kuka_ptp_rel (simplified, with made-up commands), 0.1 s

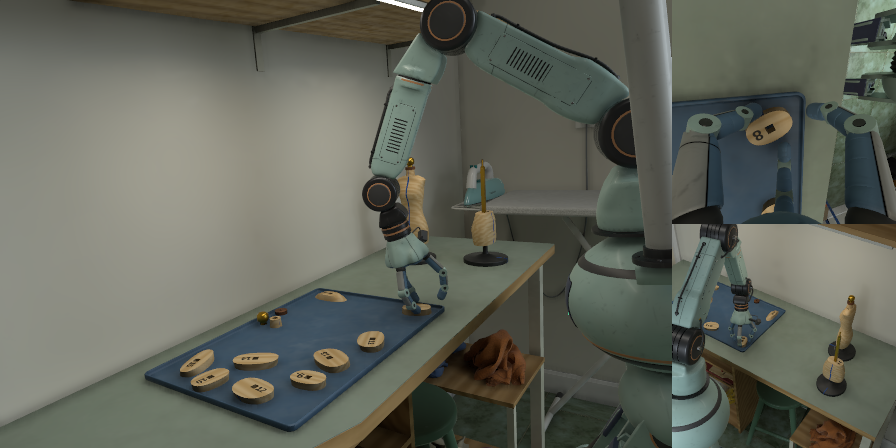R joints -14 42 111 -9 38 -127, 363 77 33, -26 -14 -96, -84 53 15, 58, tips 0 -37 147, 32 19 146, -32 19 146. Torso joints 295. Base. Camera -133 1039 419, 58 -79 -19, -81 -58 -9

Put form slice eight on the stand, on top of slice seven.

PTP_REL {A1 -0.01, A2 0.38, A3 -0.14, A4 -0.06, A5 -0.23, A6 0.08}
GRIP(58.4)
